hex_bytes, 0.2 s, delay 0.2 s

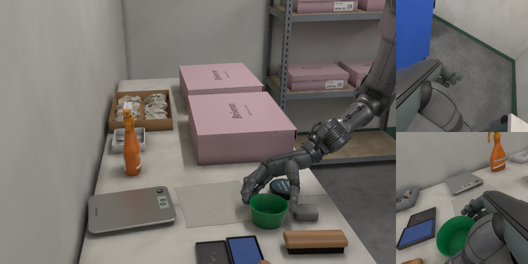R 172 599 910, -31 66 -69, -91 0 41, 104, tips 18 -3 149, 25 117 150, 5 120 149, -15 118 145, -33 119 124. L 773 380 121, -62 63 -47, -71 -19 68, 114, tips 18 13 147, 25 -124 148, 5 -124 149, -15 -125 145, -33 -123 122. Camera 650, -1 41 91, 100 2 0

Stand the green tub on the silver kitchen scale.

8008008008008008001728017E37FF8007F38038007F38008007E88007FC80C7FC800800800800800800000800800800800800800800800800800800800800800800
